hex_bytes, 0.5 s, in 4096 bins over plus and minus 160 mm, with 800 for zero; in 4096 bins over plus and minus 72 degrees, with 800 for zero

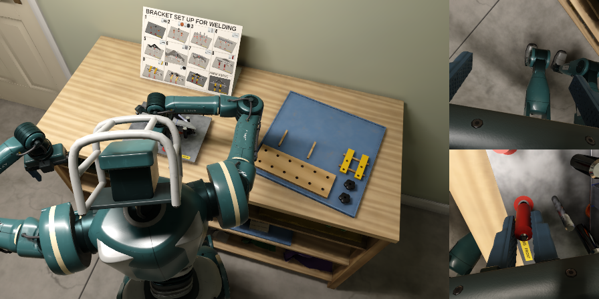R -211 1118 760, 0 100 0, 28 0 96, 17. L -531 1044 581, 0 100 0, 96 0 29, 110. Base. Camera 1200, 1 84 54, 100 -1 0

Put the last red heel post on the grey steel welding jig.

7FC8008B37F57F37FFFFF800800800800800800000800800800
